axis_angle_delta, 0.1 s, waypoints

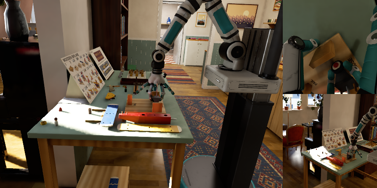R 484 12 40, 0 0 -100, 0 100 0, 75, tips 0 -48 146, 113 -37 129, 23 37 145, -23 38 145, -112 -36 129. Base. Camera 591 1127 455, -2 -94 -34, -100 0 4

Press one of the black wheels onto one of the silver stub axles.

position: 0.0 0.0 0.3; rotation: -0.94 0.29 0.18 0.7; gripper: 7.9; thumb: 0.0 0.0 0.0; index: 0.0 0.0 0.0; middle: -0.3 0.6 0.0; ring: 0.6 0.6 0.0; little: 0.1 0.0 0.1
base: 0.0 0.0 0.0
